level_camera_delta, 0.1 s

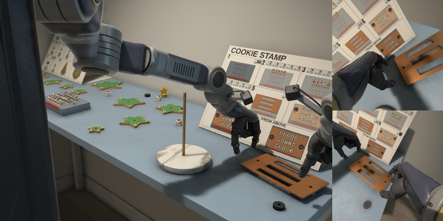R 319 388 701, -25 95 20, 64 0 77, 32, tips 15 14 124, 15 79 125, 6 43 74, -10 40 66, -22 39 60. L 221 432 895, 6 99 -8, -82 1 -57, 32, tips 14 -15 125, 15 -80 125, 6 -44 74, -10 -40 66, -22 -39 60. Base. Camera 473, 0 34 94, 100 0 0

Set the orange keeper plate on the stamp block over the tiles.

R531524505501528501500m500500500r500500500l500500500 L500500500t500500500i500501501m500500500r500500500l500500500 B500500500
